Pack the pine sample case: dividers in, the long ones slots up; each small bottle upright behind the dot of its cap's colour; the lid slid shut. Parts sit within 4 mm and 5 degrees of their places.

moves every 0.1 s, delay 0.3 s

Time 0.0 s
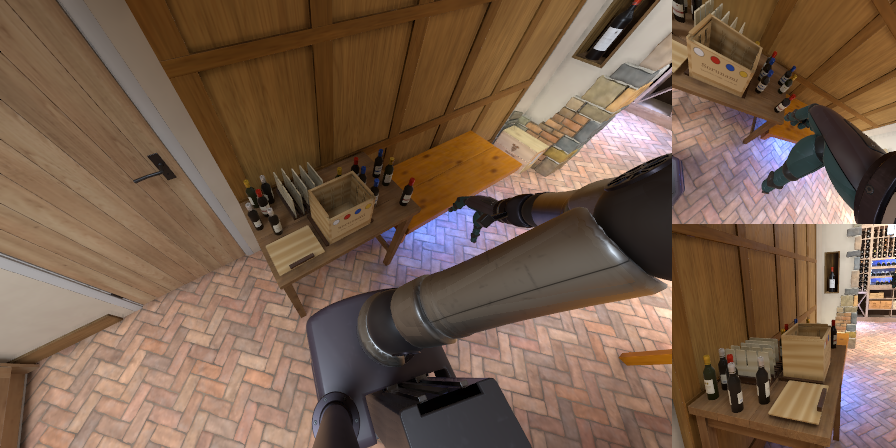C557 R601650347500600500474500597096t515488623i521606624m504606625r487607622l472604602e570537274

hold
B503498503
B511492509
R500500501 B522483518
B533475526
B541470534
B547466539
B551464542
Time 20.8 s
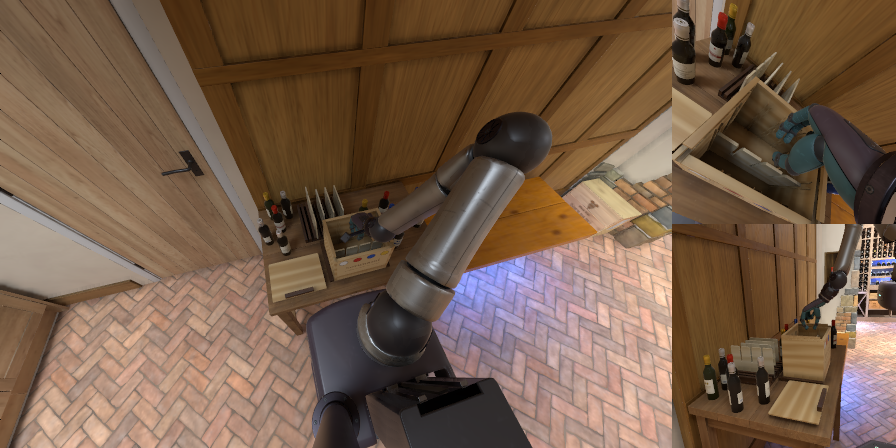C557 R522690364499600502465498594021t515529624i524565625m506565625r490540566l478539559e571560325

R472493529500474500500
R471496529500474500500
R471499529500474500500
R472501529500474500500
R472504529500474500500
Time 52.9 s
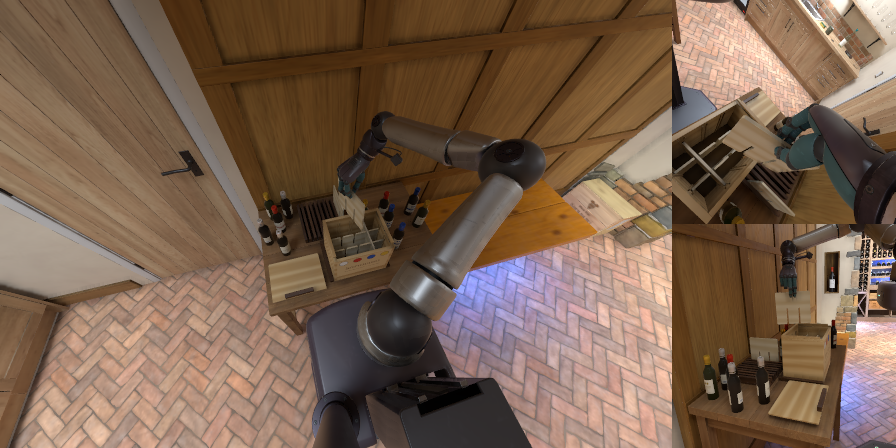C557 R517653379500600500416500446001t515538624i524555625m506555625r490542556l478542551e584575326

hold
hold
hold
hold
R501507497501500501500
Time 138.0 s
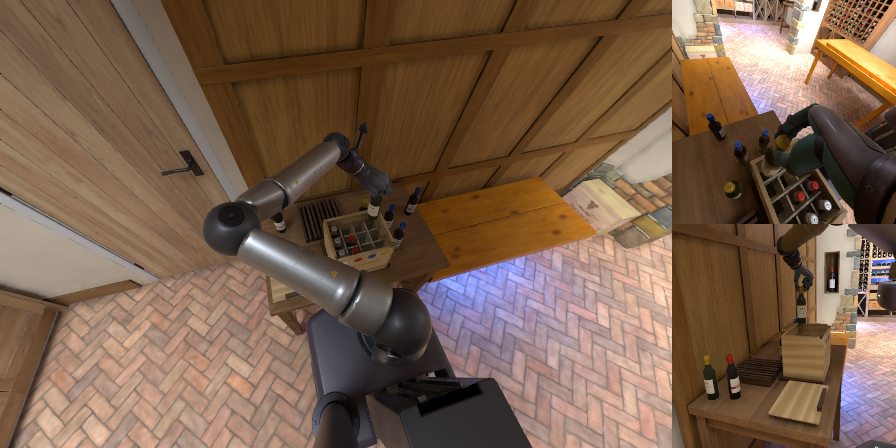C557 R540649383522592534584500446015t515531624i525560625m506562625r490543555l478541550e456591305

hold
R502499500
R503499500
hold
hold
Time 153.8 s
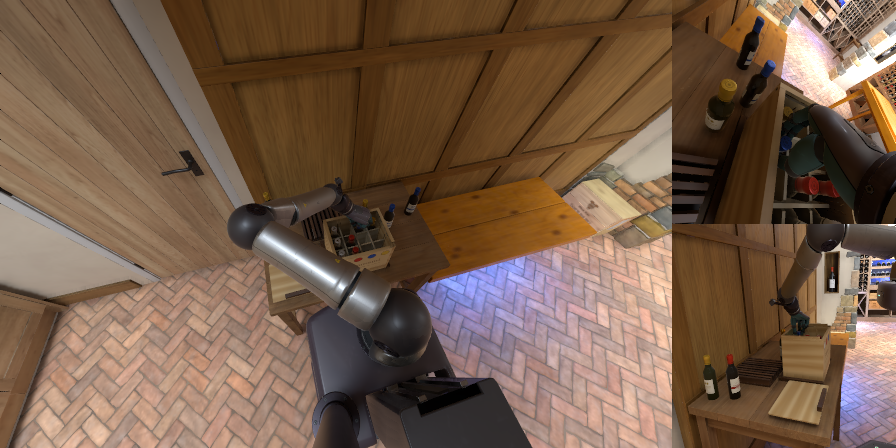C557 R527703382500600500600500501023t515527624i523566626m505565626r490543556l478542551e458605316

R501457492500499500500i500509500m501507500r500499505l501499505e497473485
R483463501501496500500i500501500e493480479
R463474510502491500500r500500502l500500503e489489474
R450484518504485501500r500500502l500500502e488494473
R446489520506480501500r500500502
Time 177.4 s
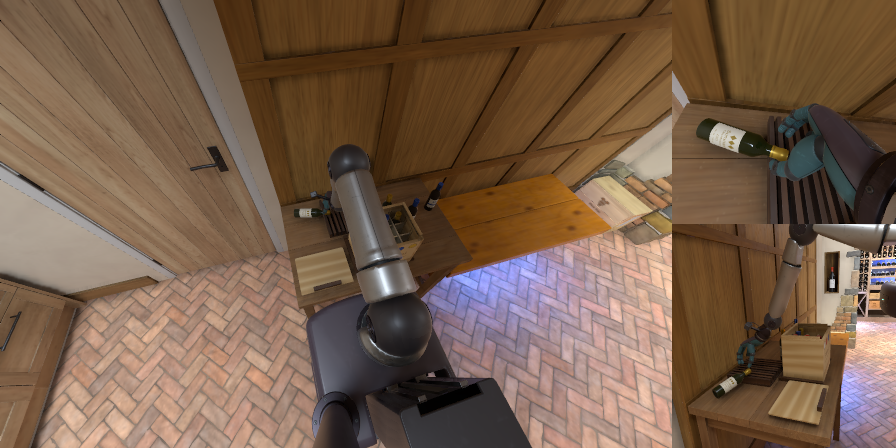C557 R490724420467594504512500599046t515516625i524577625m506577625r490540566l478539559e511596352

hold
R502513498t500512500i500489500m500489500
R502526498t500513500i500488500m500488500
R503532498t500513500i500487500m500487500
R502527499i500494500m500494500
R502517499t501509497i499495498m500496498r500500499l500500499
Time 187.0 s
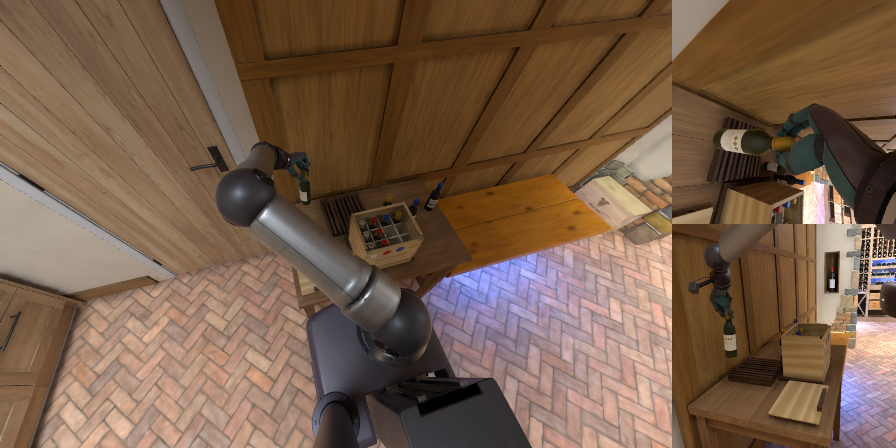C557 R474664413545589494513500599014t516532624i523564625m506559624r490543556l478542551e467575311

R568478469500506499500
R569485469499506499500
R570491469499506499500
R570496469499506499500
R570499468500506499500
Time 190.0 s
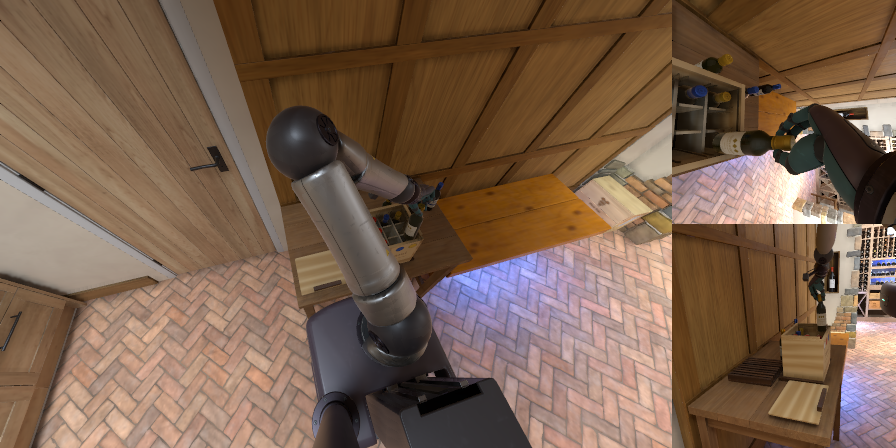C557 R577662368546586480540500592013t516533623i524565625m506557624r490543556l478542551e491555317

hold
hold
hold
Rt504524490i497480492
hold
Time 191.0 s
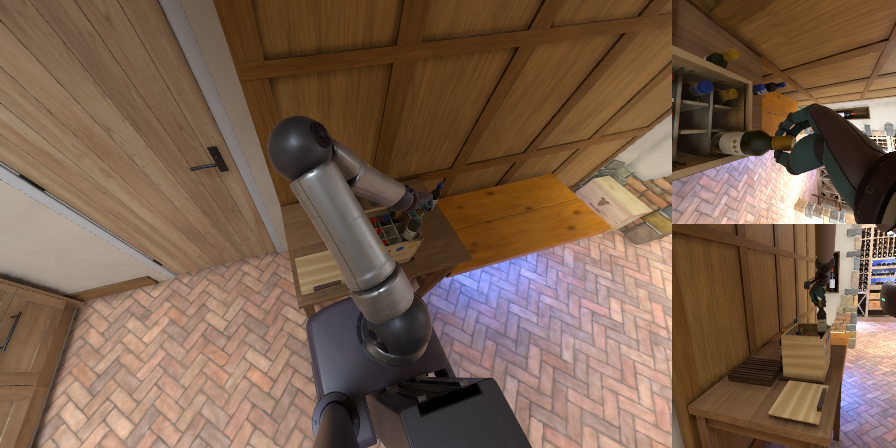C557 R578669367546587481540499592012t514533623i526564625m506558624r490543556l478542551e489561323

R497456501
R495458502499499500500
R494468503
R494479504
hold
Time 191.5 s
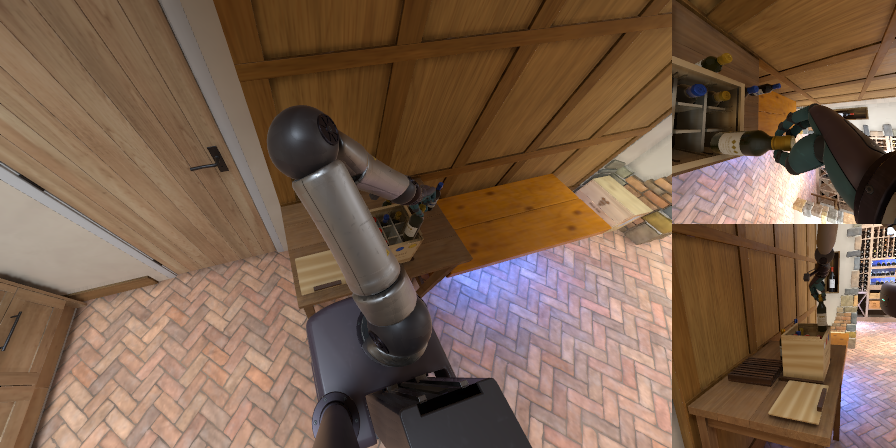C557 R577659367546587480540500592013t515533623i526564625m506558624r490543556l478542551e492552315

Rt505525490
hold
R500498499
hold
hold
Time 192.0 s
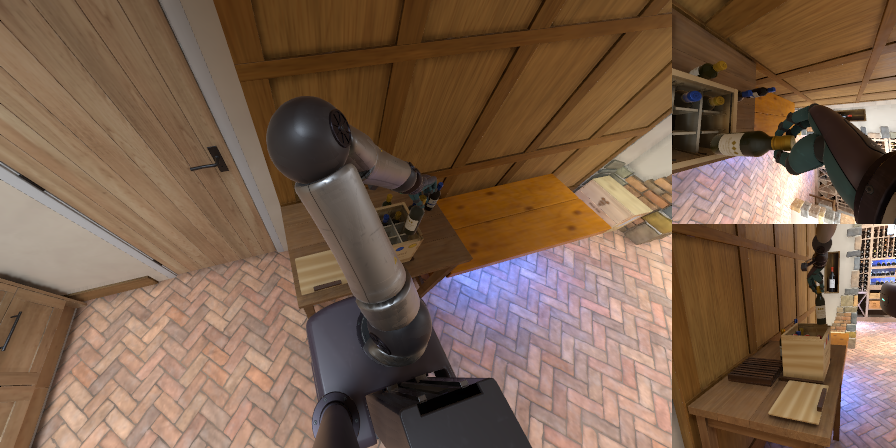C557 R575651369546586480539501592013t515533623i526564625m506558624r490543556l478542551e495546308

R504509501
R508520501t506525490i495480492
R510532500
R510539498
R508536496
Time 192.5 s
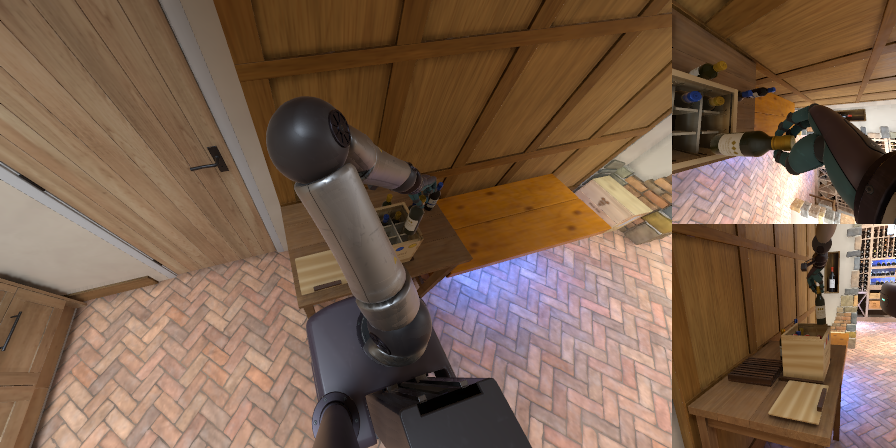C557 R575652369546586480539501592013t515533623i526564625m506558624r490543556l478542551e495546308

R506530495
R503523497
R502518498
R501511499
hold
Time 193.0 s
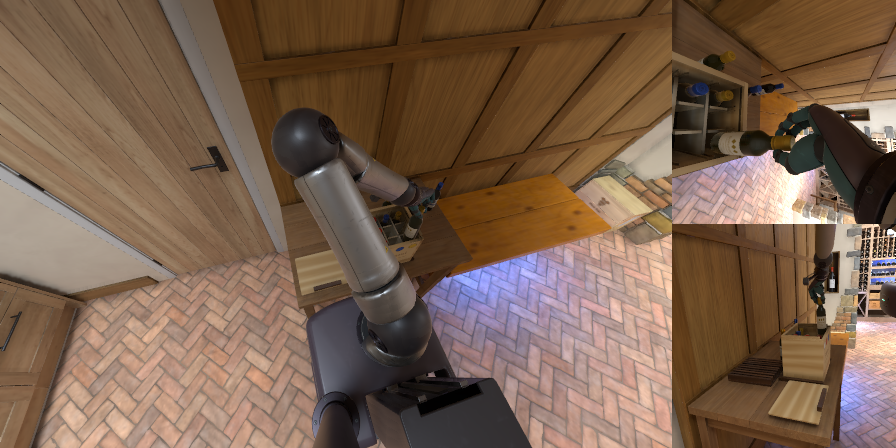C557 R578666368546586479539501592013t516533624i526564625m506557624r490543556l478542551e492557320

hold
hold
Ri495479492
hold
R501501499
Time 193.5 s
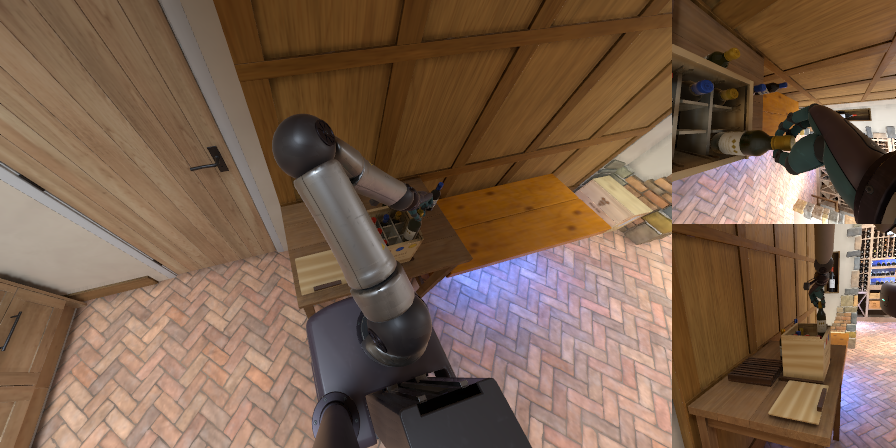C557 R578670368546586480539501592013t516533624i526564625m506557624r490543556l478542551e491561324

R500511498
R499523497
R498537496499501498500
R497547496499501496500
R496554495498501494500e462578519
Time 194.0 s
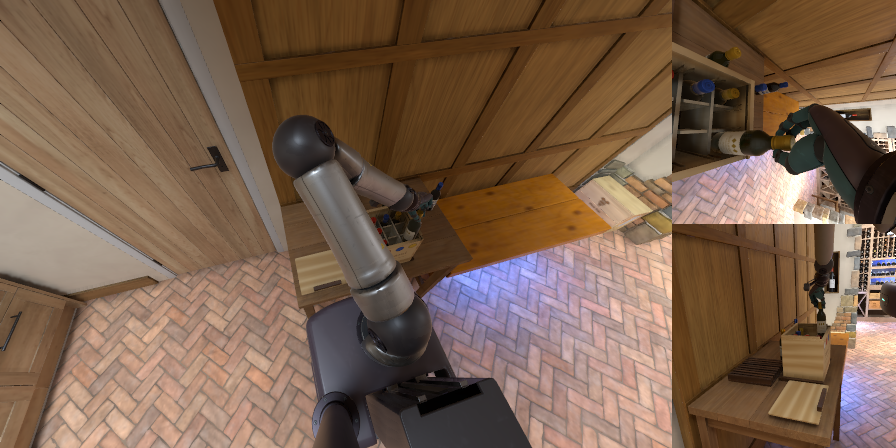C557 R578671368546586480539501592013t517533624i525565625m506557624r490543556l478542551e490562325

R496555495498501494500
R497550496499500495500
R498543497
R500534498t503525490i496478491m500496498
R499528499
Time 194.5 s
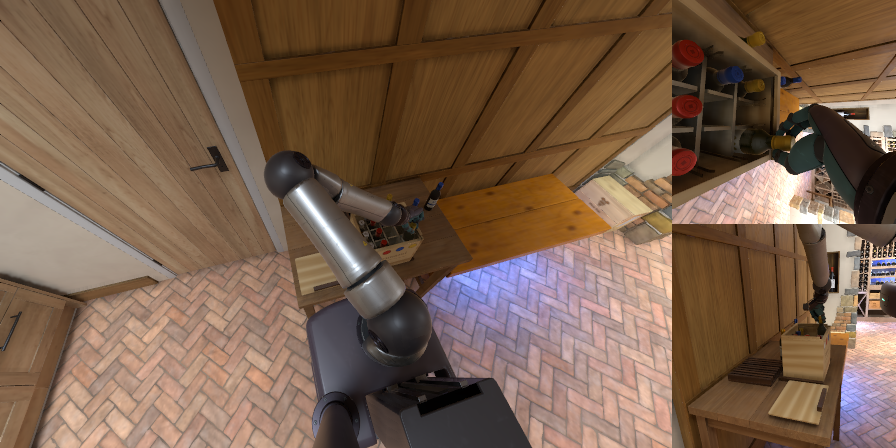C557 R577690367551583477540501591013t517533624i525565625m506557624r490543556l478542551e480585333

R499523499
R499520499
R500514499
hold
Rt502524490m500499498
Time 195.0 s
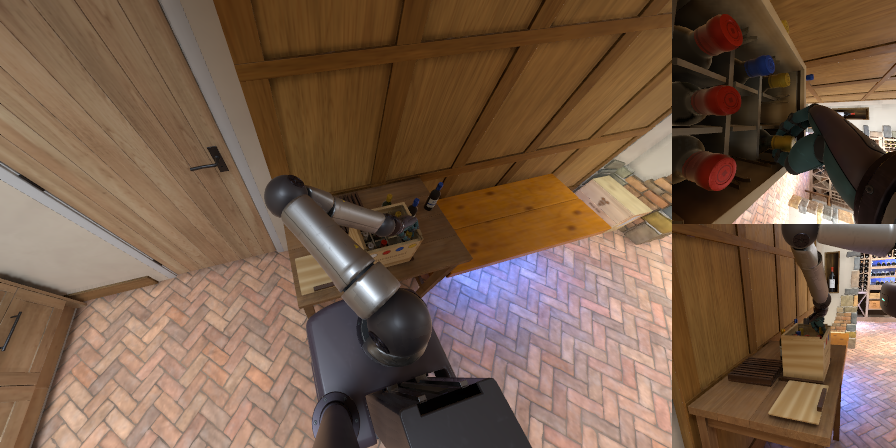C557 R577703366552582477540500591013t517533624i524565625m506556624r490543556l478542551e475603335

Rt501526489i498484495m500493495
hold
hold
Rt501513496i499492498m500496498
R500505500t500499500i500499500m500501500
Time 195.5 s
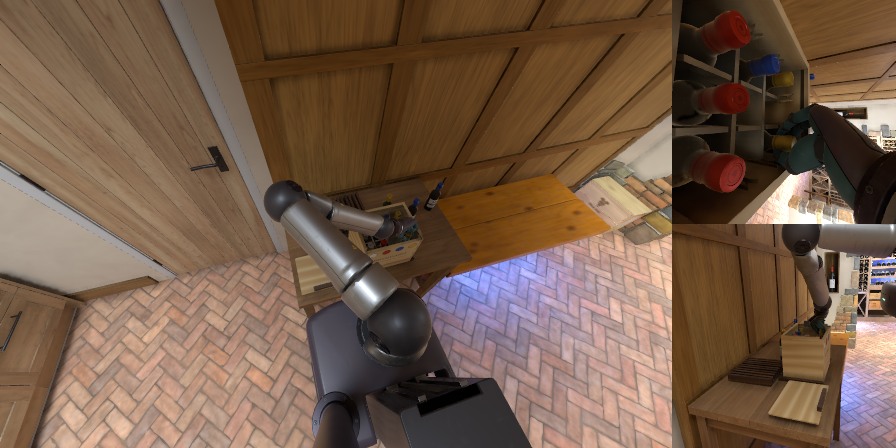C557 R577704367553582478540498591012t516534623i524565625m505555624r490543556l478542551e474607335

Rt500498500i500502500m500503500
Rt500496500i500503500m500505500
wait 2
Rt500495500
Rt500494501i500499500m501506500
R501504500t500493501i500497500
R501502500t500492501m501507500
R501499500t500491501m501508500
R501497501t500490501i499497499m501509501
R500495501t500489501m501510501
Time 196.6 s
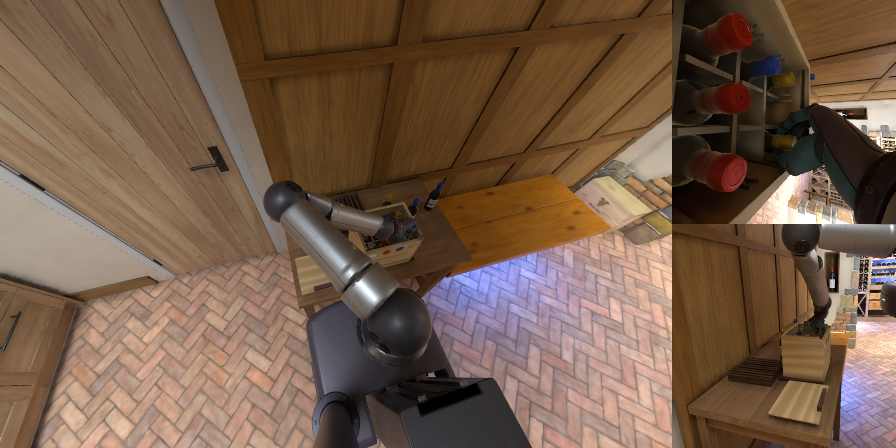C557 R577704366553582478540498592013t517534623i524568626m505556623r490543556l478542551e473607335

R499488502t499488502
R497479503t498488502i499497499m501511502
R494468505t496489502i499496499m500511502
R492461505t495491501m500508501
R494469502t497499500i500499500
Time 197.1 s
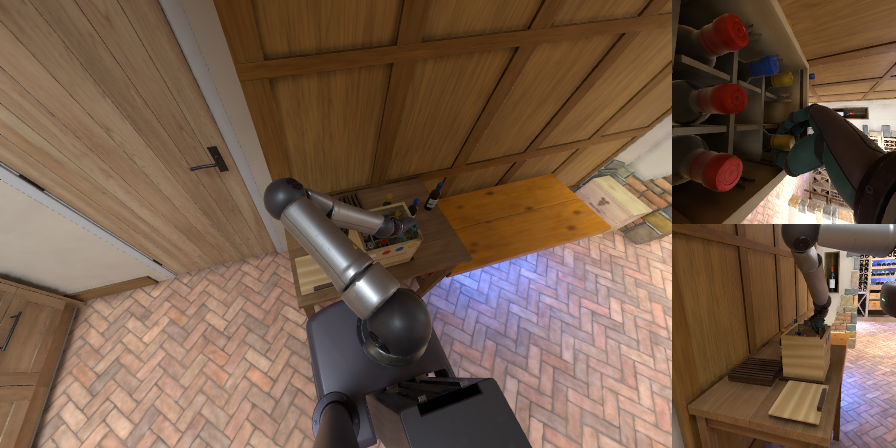C557 R577703366553582477541499591017t520531623i524568626m505558623r490543556l478542551e474605334

R497482501t499505500i501501501r500499502l500499501
Rt500506500i501502501m500499500r500497503
Rr500500505l500499504
Rr500499504l501499503
Rr500500507l501499506
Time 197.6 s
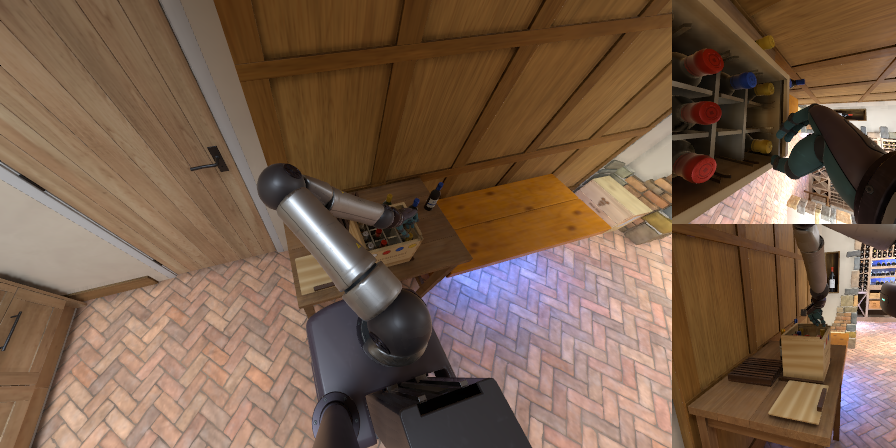C557 R574692368552582477540500592027t515524624i524565625m506568625r490542557l478541551e475592332

Rr500499505
Rm501500501r500500504l500499504
Rl500500502
hold
hold
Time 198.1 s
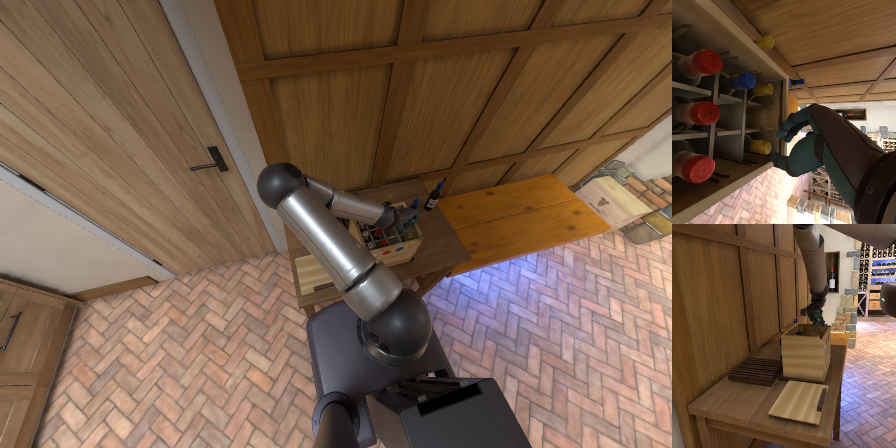C557 R574692368552582477540500592024t516527624i524566626m506566625r490540565l479540558e475591331

hold
hold
hold
hold
hold
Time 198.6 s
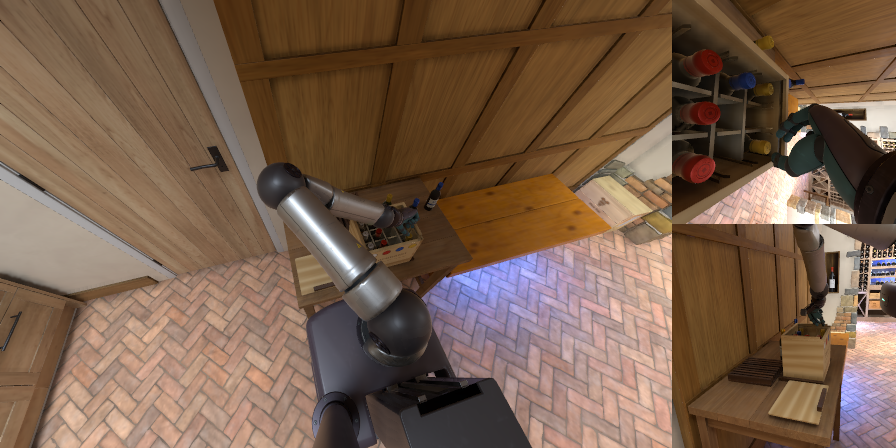C557 R574692368552582477540500592024t516527624i524566626m507567626r490541566l478539559e475591331

hold
R506490509500501502500t499498500i500503500m500502500
R511481521501502503500t499489500i500512500m500511500
R518472536503504507500
R524470546504505509500
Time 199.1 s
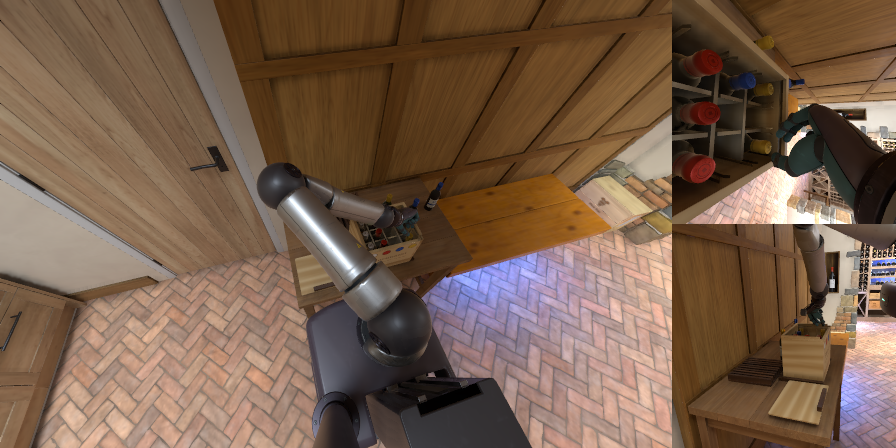C557 R574692368552582477540500592024t516527624i524566626m507567626r490541566l478539559e475591331

R528476553506507511500
R531486557506507511500
R531501559507507512500
R531514560507507512500
R530525558508507512500
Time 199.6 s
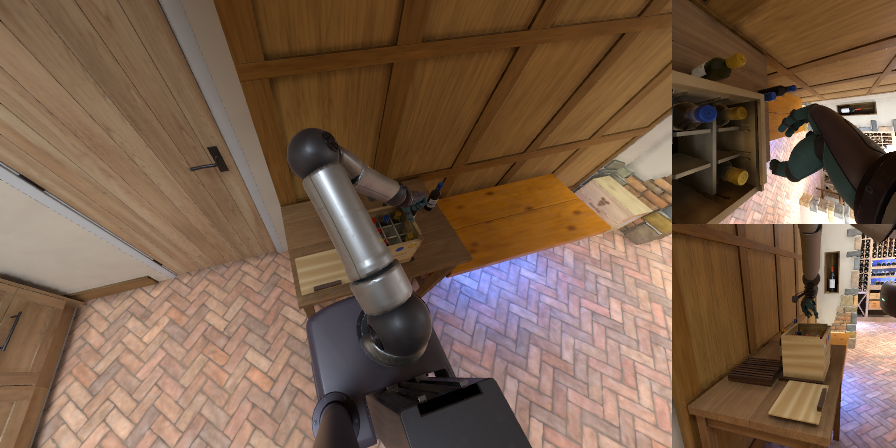C557 R581683383542588478546501589046t514516624i524578626m507577626r490541566l478539559e492575336

R528530554508507511500
R522532544507506509500
R516531532505504507500
R509523518
hold
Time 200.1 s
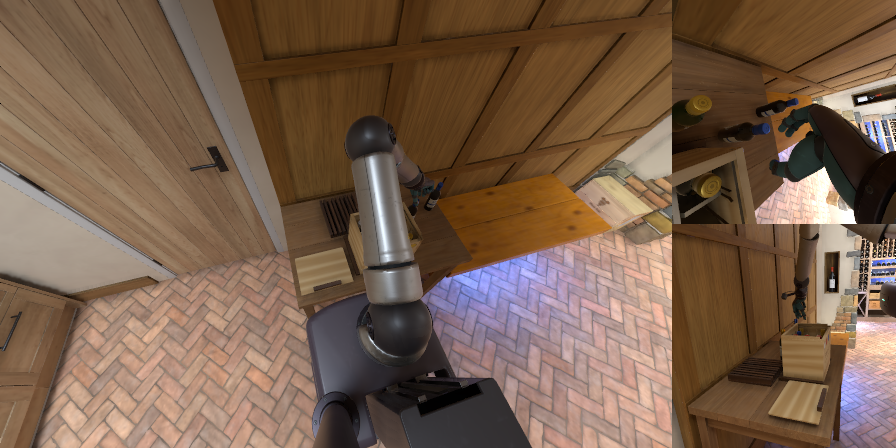C557 R591691406526595483554501584047t514516624i524578626m507577626r490541566l478539559e520575346

hold
hold
hold
hold
hold
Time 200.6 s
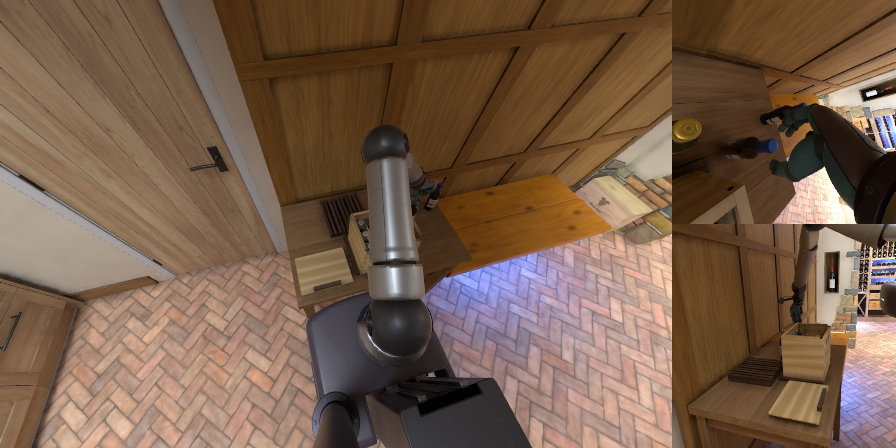C557 R594698413521597485556501583047t514516624i524578626m507577626r490541566l478539559e529583351

hold
R499499499
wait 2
R498509499t501513500i500487500m500487500
R497520499
R497525499t500512500i500486500m500487500
R498523499t500510500
R500514499t500503500i500493499m500494499
R500508498t500503499i499496499m499496498
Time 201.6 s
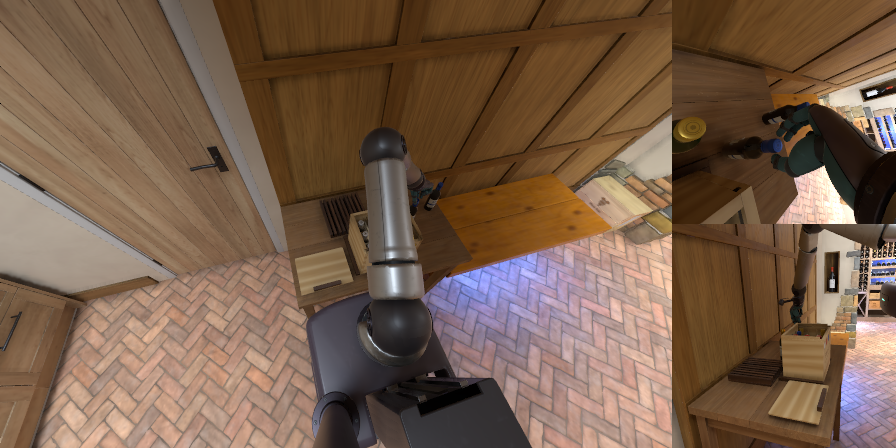C557 R594701413521597485556500583025t515527624i524567626m507566626r490541566l478539559e529585351

Rt502514495i498491497m499490496r500500498l501500498
Rt503527489i497488495m499487494r500500497
Rt504530488i498486495m499486494l501500497
Rt504530488i498485495m499485494r500500497
Rt503529488r500500497l500500498
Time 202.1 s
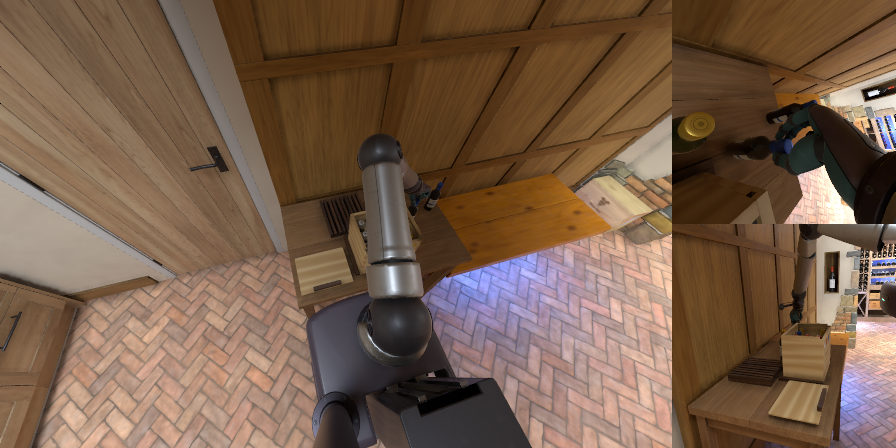C557 R594706413521597485556500583016t515530624i524561625m506562625r490541565l479539558e528590353

Ri497484494m500485493l500500498
R500500498500500500500r500500497l500500498
R500492498
R500481498i497485494r500501497l500501498
R500462499
R500445499500501500500
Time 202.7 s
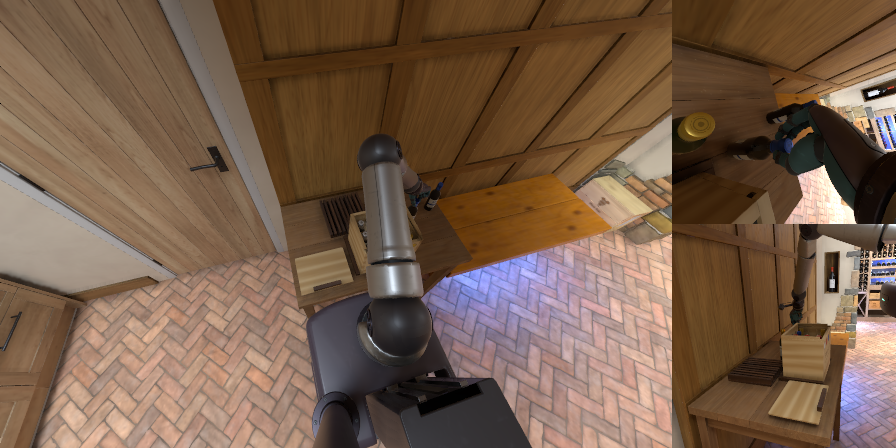C557 R594706413521597486556500583015t515531624i524561625m505561625r490540560l479540554e528590353

R500432499500502501500r499501498l500501498
R500427499499503502500
R500424499498503503500e517446469
R500423498498504504500r500502499e518449467
R498423494498504504500
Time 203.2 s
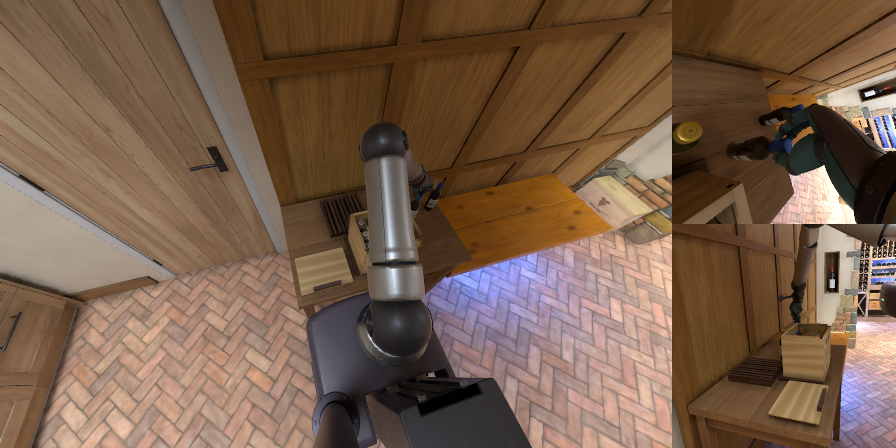C557 R593692413521597485557500582015t515531624i524561625m505561625r490541557l479541552e528579348

R495424489498504504500
R489429479498504504500
R483436469498504504500
R476449457499504504500
R471464447498505504500
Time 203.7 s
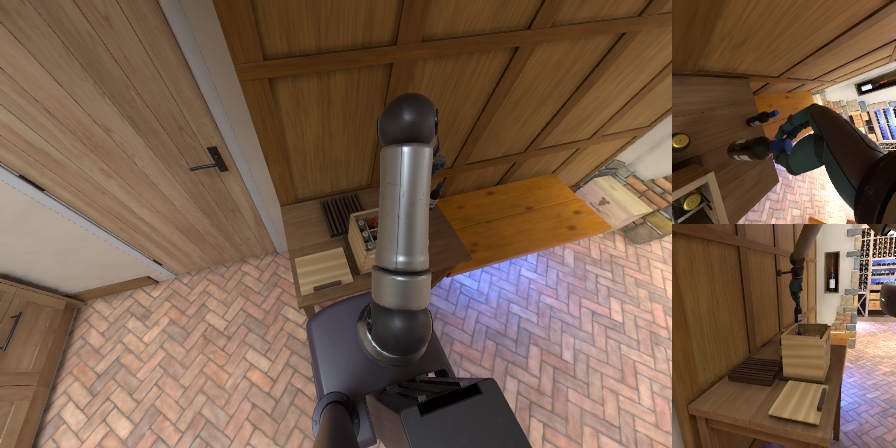C557 R593663412516597482561505579015t515531624i524561625m505561625r490543556l478541551e533558336

R467480440498505504500
R465494437498505504500
R465504436498504504500
R466510436498504504500
R469512440498503504500
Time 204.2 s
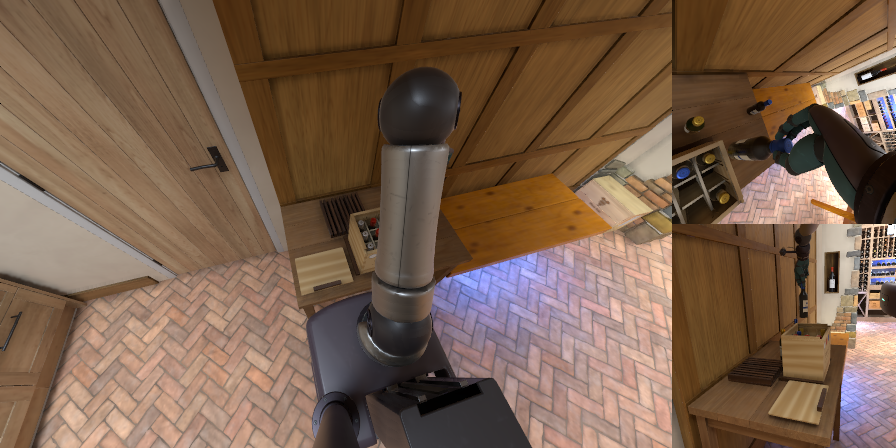C557 R584644396510597480565509575015t515531624i524561625m505561625r490543556l478541551e528542318

R472512447499503503500
R478510459
R484507471
R491503482t502529488m500486494
hold
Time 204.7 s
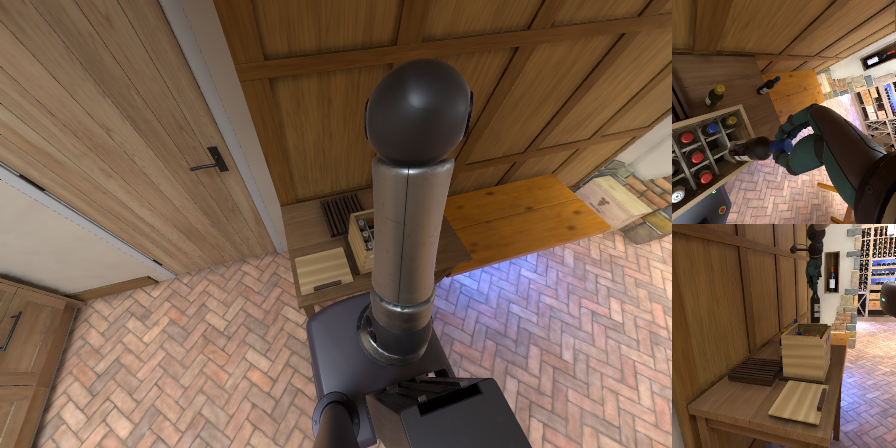C557 R570647372504597478568514572015t515531624i524561625m505561625r490543556l478541551e522535302

R499499496499500501500
hold
hold
hold
R502509502
